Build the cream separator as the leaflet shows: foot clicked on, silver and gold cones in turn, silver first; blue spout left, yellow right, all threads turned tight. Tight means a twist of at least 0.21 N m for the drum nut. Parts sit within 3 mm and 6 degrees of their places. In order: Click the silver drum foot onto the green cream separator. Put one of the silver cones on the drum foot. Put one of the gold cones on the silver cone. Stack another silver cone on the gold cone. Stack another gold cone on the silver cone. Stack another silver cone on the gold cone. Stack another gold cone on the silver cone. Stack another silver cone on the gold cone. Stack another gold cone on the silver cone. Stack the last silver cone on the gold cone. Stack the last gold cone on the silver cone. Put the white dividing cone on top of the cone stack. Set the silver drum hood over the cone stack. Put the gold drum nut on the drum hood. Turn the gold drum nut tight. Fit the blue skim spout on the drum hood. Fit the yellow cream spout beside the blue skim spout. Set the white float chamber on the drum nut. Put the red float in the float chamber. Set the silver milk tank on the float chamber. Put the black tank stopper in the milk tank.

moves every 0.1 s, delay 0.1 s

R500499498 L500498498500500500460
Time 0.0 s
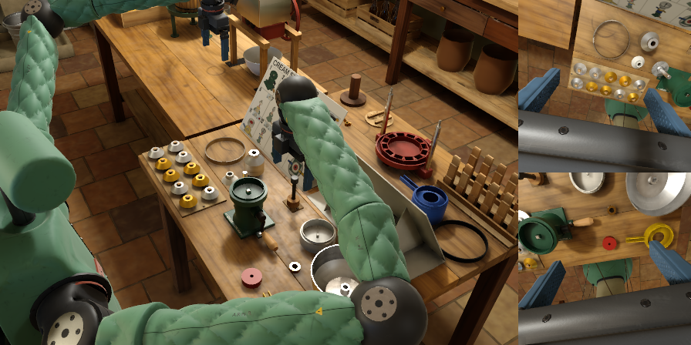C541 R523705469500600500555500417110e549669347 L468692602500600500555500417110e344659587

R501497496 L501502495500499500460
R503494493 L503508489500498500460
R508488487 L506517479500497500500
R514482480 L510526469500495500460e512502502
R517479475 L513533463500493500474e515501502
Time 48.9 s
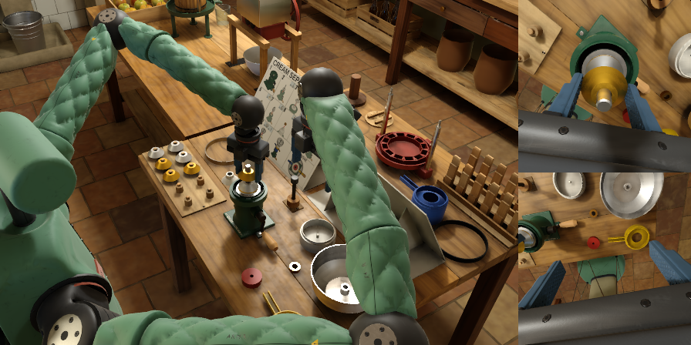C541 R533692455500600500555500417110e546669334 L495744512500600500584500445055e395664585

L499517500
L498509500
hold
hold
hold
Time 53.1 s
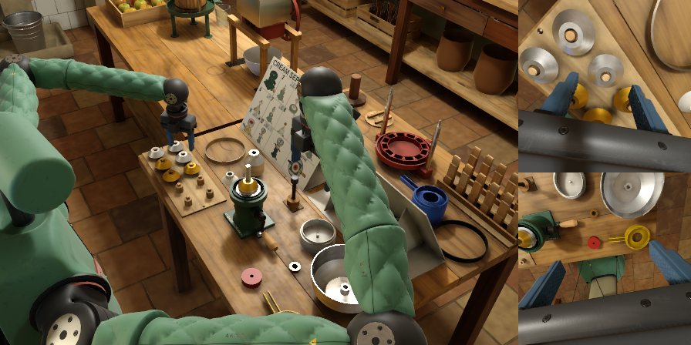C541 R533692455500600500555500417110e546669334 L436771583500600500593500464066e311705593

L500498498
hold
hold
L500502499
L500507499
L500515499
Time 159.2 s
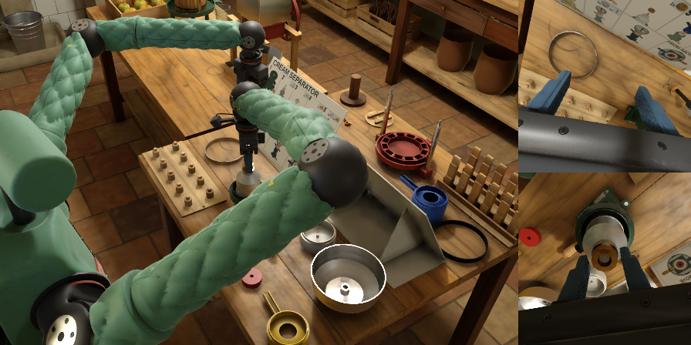C541 R495733512500600500481500598040e531641396 L496728590500600500571500429084e369677595

R499498498500443500500
R500499498500444500500e517531505
R500500499500444500500
R500499499500445500500
R499499498500445500500e512527505
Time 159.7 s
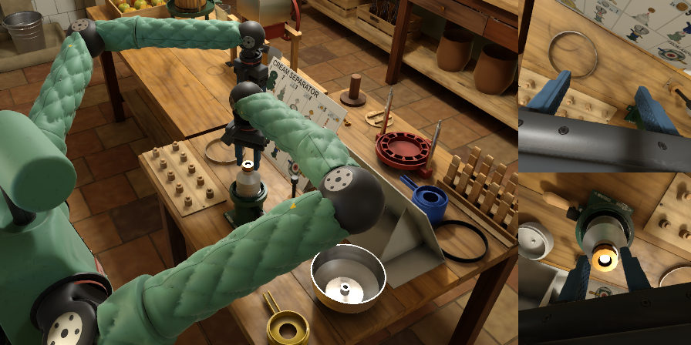C541 R495733512500600500404500530040e540656395 L496727590500600500571500429084e369677595

R500499498500445500500
R499498499500444500500e510526506
R499499499500444501500
R499499499500445501500e509524505
R500499499500445500500
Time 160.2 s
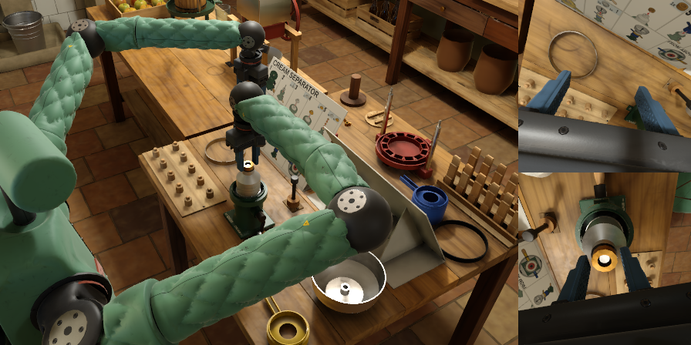C541 R495733511500600500427499432040e545668396 L496727590500600500571500429084e369677595

R500498499501445500500
R500499498500445500500e506523506
R500499498500445500500
R499499499500444500500e505521507
R499499499500445500500
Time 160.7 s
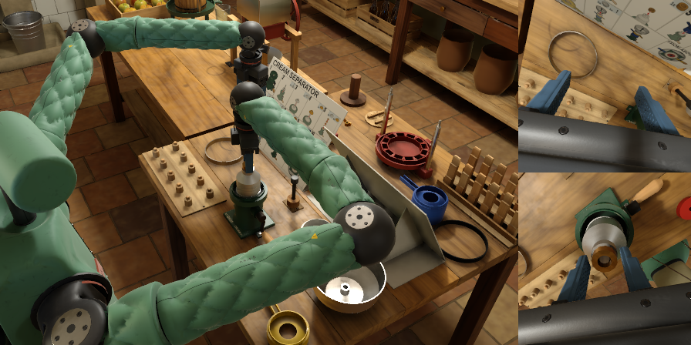C541 R495733512500600500522500403040e549679397 L496727590500600500571500429084e369677595

R499499498500444500500e504519506
R500499498500444500500
R500498499500444500500
R499499499500443500500e503519506
R499499499500450500500
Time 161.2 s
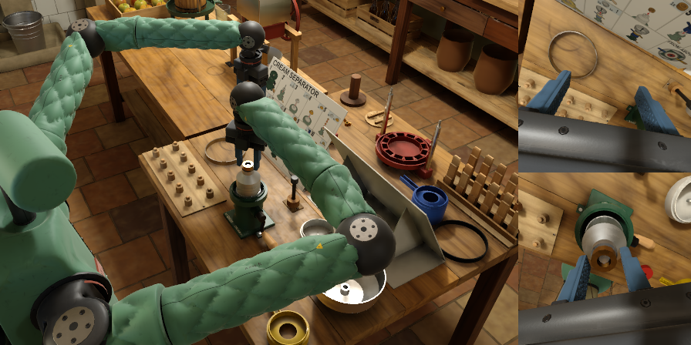C541 R495733512500600500596500473040e551688399 L496727590500600500571500429084e369677595

R500498499500471500500
hold
hold
R499499498501500500460
hold
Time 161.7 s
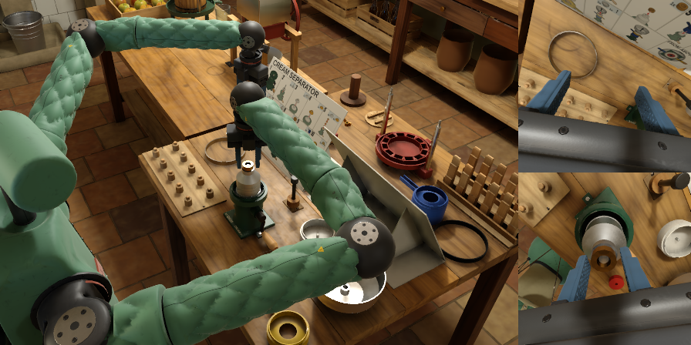C541 R495733512500600500600500509040e552691400 L496727590500600500571500429084e369677595

hold
hold
hold
R500498499500515500500
R500499499500538500500e498492501
R500499499500551500500
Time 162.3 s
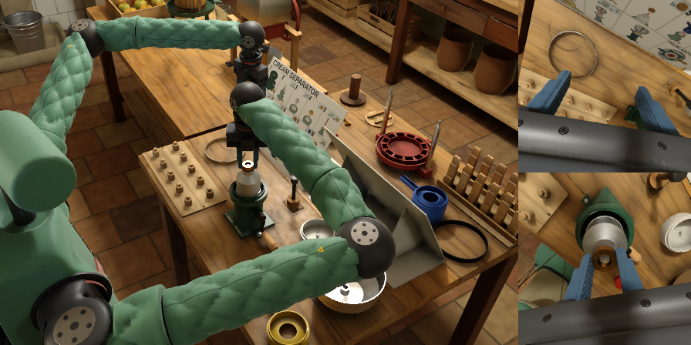C541 R495733511500600500600500493030e552691399 L496727590500600500571500429084e369677595

R500499499500556500500
R500499499500555500500e497489501
R500498499500555500500
R500498499500556500500e496486501
R500498499500556500500
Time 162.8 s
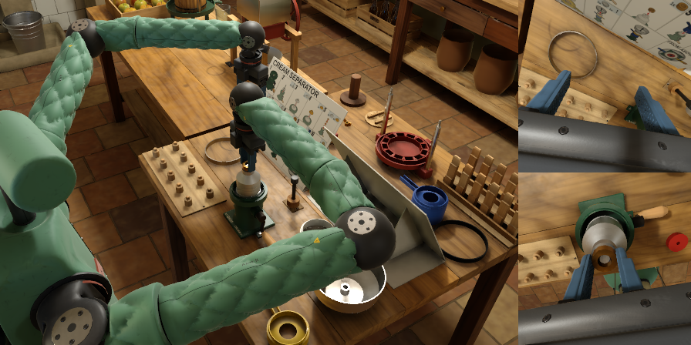C541 R495733512500600500543500410030e550683398 L496727590500600500571500429084e369677595

R500498498500555500500e495486501
R500498498500555500500
R500498498500555500500e494485502
R500498498500556500500
R500498498500556500500e493484502
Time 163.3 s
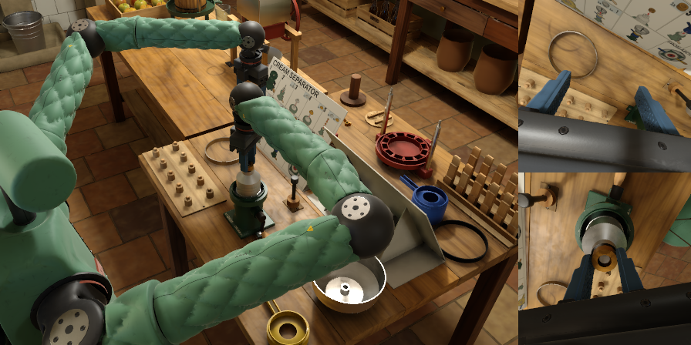C541 R495733512500600500443500418030e547673396 L496727590500600500571500429084e369677595

R500498498500556500500
R500498498500556500500e492482503
R500498498500555500500
R500498498500556500500e490481504
R500498498499556500500
